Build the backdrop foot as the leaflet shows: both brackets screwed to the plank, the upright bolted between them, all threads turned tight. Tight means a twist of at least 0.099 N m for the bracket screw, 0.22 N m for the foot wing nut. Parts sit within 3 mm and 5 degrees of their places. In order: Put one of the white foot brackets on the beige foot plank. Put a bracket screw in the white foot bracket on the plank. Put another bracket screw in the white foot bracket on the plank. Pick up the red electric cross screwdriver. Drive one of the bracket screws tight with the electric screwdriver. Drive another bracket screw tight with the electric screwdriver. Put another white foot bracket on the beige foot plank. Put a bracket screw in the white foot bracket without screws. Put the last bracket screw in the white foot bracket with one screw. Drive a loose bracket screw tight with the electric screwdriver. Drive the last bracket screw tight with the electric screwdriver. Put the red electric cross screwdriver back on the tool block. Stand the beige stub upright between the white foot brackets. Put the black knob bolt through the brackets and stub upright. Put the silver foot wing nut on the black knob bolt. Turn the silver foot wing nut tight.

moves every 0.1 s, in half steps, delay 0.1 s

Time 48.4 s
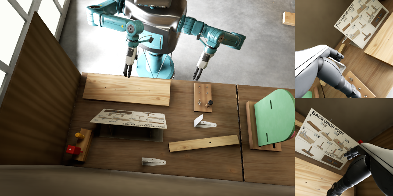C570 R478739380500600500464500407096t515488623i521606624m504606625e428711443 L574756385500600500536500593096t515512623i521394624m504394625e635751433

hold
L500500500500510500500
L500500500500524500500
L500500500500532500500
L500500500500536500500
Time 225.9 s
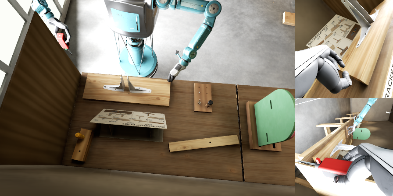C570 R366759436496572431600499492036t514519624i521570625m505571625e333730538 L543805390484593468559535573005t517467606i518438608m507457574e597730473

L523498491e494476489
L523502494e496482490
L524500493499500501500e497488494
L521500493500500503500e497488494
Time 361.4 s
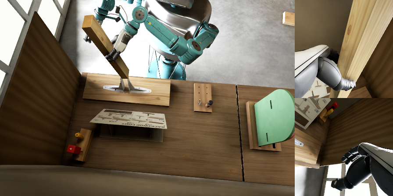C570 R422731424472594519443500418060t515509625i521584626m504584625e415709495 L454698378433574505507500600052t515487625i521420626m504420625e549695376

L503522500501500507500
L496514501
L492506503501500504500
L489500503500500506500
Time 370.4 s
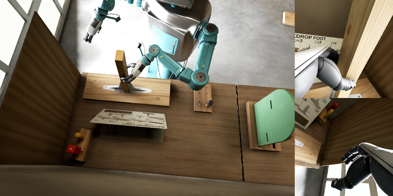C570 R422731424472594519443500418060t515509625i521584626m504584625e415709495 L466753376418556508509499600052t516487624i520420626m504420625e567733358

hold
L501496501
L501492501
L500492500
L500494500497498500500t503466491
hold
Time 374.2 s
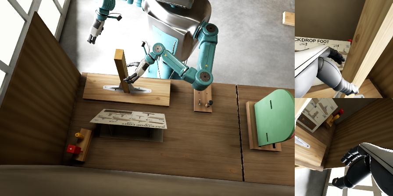C570 R426735424473595515455502411047t515516625i521577626m504577625e415712497 L473749376418557507509501600077t515499625i521407626m504407625e571731357

R538538501501464487500t500504500i500494500m500495500 L571490477496514482500
R538538501501464487500t500503500i500496500m500496500 L555518470494520475500
R537538500500464489500m500499500 L544532467494522472500
R535538501499464487500t500508498i499494498m500497499 L538536467494522472500
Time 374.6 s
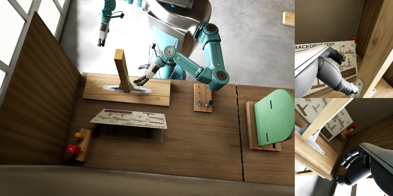C570 R435744424478597509480505402031t515522625i521569626m504569625e413717502 L487749371428568513521503598077t515499625i521407626m504407625e589726355

R537538503500464486500t500503500i500499500m500499500 L538536467493522470500
R538538501500464489500 L537536469493522470500
R538538501500464489500 L534532472494518475500e530492507
R537538500500464489500i500501500 L527526479497516480500e523492506
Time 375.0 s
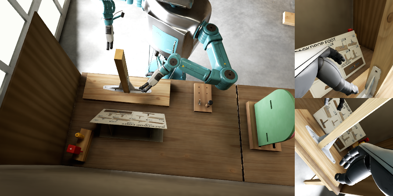C570 R443752424484599504508505400026t515526625i521567625m504568625e413722506 L496757364447582520536501593077t515499625i521407626m504407625e600726356

R535538501500464489500e499516513 L515514487497510489500
R535538501501464487500
R537538500500464486500
R537538500499464487500
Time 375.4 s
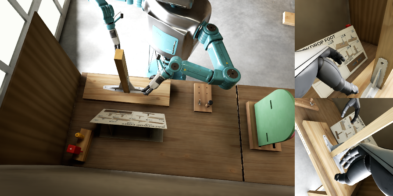C570 R452760424493600501535504406027t515526625i521568625m504568625e413726508 L499760362454586521542500591077t515499625i521407626m504407625e603725357

R533534501500468489500
R527528501500474492500
R516518501500484494500
R506506500
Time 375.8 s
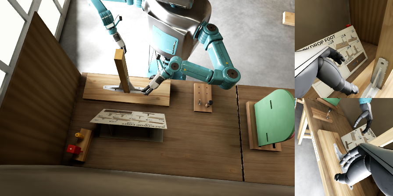C570 R459767424500600500555500416027t515526625i521568625m504568625e412730507 L499760362454586521542500591077t515499625i521407626m504407625e603725357

R500500500500500500500
hold
B500500501
B499502506
B496505517
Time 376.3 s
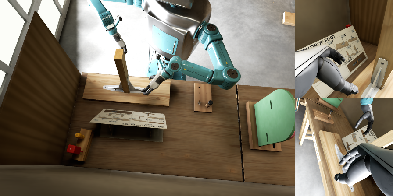C570 R459767424500600500555500417027t515526625i521568625m504568625e412731507 L499760362454586521542500591077t515499625i521407626m504407625e603725357

B492509530
B489512541
B487514551
B485517559
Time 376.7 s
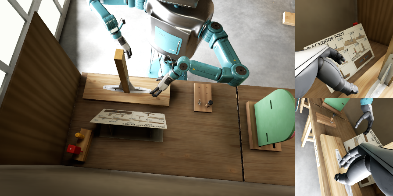C570 R468767418500600500562500422027t515526625i521568625m504568625e415731496 L514760359452586517534500594077t515499625i521407626m504407625e618725363

B483519566
B481520571
B480520574
B480521575
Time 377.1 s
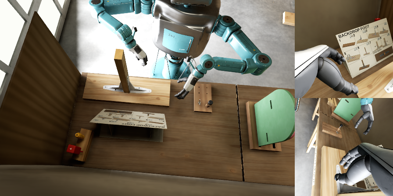C570 R493767405500600500577500436027t515526625i521568625m504568625e425731471 L550760357450586507514500599077t515499625i521407626m504407625e651725382

B481521574
B482520570
R500500500 B483518565
B484516559
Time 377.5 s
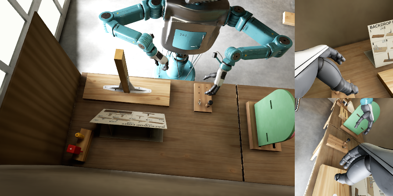C570 R524767397500600500589500455027t515526625i521568625m504568625e443731446 L590760363449586496492500600077t515499625i521407626m504407625e683725410

B487514550
B490511540
B493508529
B496505517
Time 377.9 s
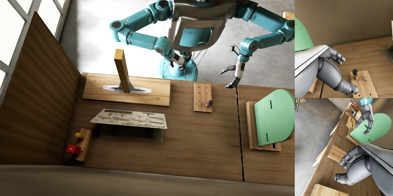C570 R546767396500600500595500469027t515526625i521568625m504568625e458731431 L617760373451586488476500597077t515499625i521407626m504407625e700725434

hold
hold
L484516479500508489500t500501500m500501500 B500500500
L472532461503514477500t500495500i500506500m500507500
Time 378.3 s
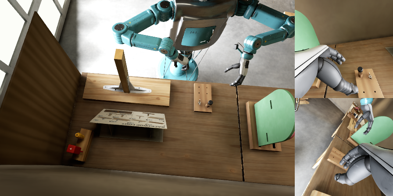C570 R550767396500600500596500472027t515526625i521568625m504568625e461731429 L621760375451586486473500596077t515499625i521407626m504407625e703725439

L464544451504518470500t500490500i500511500m500512500
L462546448503520469500i500511500m500512500
L460548446503520469500t500491500i500509500m500505500
L460548446503520469500t500498500m500504500
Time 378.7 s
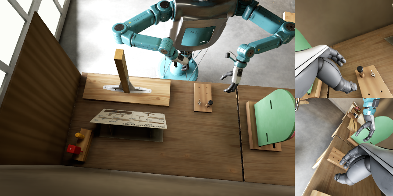C570 R550767396500600500596500472027t515526625i521568625m504568625e461731429 L615768366468594493486502599060t515492625i521417626m504417626e692725427

L460548446501520467500t500498500
L460546446503520469500t500498500e422498457
L466540455501518473500t500497500
L474528466500512480500t500500499i500501500m500501500
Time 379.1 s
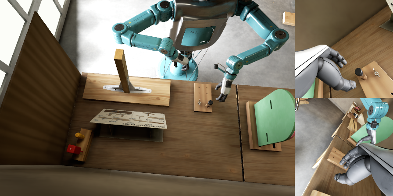C570 R550767396500600500596500472027t515526625i521568625m504568625e461731429 L606780353493600500503500600052t515488625i521421626m505421626e672725415

L487516482500506489500t500494499i500505499m500503499
Lt500498500i501500500m500501500
hold
L500500500
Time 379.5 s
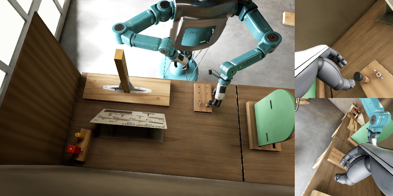C570 R550767396500600500596500472027t515526625i521568625m504568625e461731429 L604783350500600500508500600046t515484624i521424625m505423625e668726413

L500506500t500498500i500502500m500502500
L500528500t500494499i500505499
L501550499t500498500i500503500
L500560497t500493499i500505499m500503499
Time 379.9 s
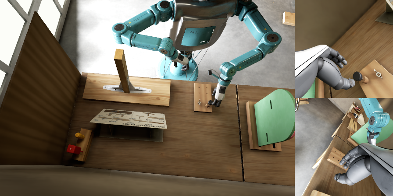C570 R550767396500600500596500472027t515526625i521568625m504568625e461731429 L604787350500600500507500600042t515481624i521425625m505424625e668729413

L499558499t500501500i500499500m500501500
L500548500e496520499
L500534500499502501500
L500516500
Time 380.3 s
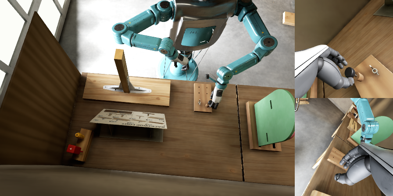C570 R550767396500600500596500472027t515526625i521568625m504568625e461731429 L604797349500600500507500600040t515480624i521426625m505425625e667734412

L500506500500500500500
hold
hold
Lt500498500i500502500m500503500
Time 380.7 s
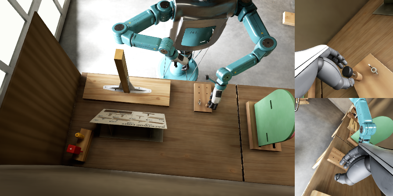C570 R550767396500600500596500472027t515526625i521568625m504568625e461731429 L604800349500600500508500600042t515481624i521425625m505425625e667735412

Lt500496500i500504500m500505500
Lt500496500m500505500
Lt500496500i500504500m500505500
Lt500497500i500504500m500505500
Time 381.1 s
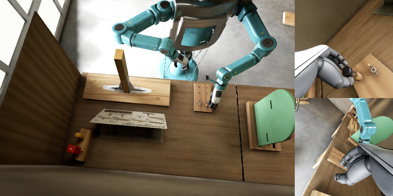C570 R550767396500600500596500472027t515526625i521568625m504568625e461731429 L604800349500600500508500600034t515478624i521428625m505430625e667735412

Lt500497500i500504500m500505500
Lt500497500i500504500m499505500
Lt500496500i500504500m499505500
Lt500496500i500504500m500505500
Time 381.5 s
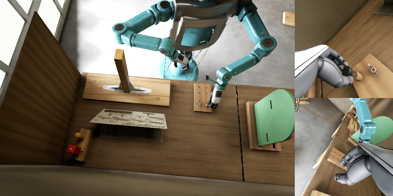C570 R550767396500600500596500472027t515526625i521568625m504568625e461731429 L604800349500600500508500600026t515475624i521433625m504435626e667735412

Lt500499500i500499500m500501500
Lt500493499i499503499m500502499
Lt501487497i499507498m500503498
Lt501483495i499510497m500506497
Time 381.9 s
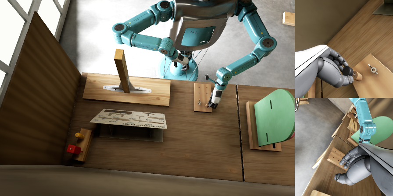C570 R550767396500600500596500472027t515526625i521568625m504568625e461731429 L604800349500600500508500600024t515474625i521433625m504437626e667735412

Li500510497
Lt501484496i500512497m501507498
Lt501484496
hold
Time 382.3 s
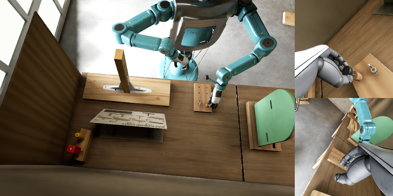C570 R550767396500600500596500472027t515526625i521568625m504568625e461731429 L604800349500600500508500600022t515473624i521434625m504437625e667735412

R503502497 L500496500i499511497
R517514480500498500500 L500474500
R535530462500494500500 L501450501
R551542446500492500500 L501434501
